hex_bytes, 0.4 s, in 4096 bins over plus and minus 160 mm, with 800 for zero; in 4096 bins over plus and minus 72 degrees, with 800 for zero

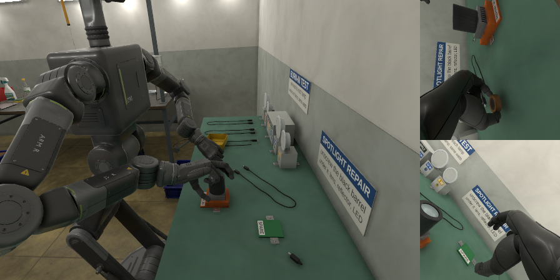R -1 427 588, 61 79 1, 74 -58 35, 80, tips 15 0 124, 24 94 125, 6 95 126, -10 40 66, -21 40 59. L 12 559 939, 57 79 24, -40 0 92, 20, tips 15 -21 124, 15 -69 125, 7 -44 65, -10 -41 58, -21 -40 52. Base. Camera 587, -3 42 91, 100 6 0

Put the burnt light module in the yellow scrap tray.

8008008008008008002A68008008008008008008008008008008008008008008005DCAC574C7DD8287D3F188008008008008008008007F37E47F57EE7E77FA7F07F2800800800
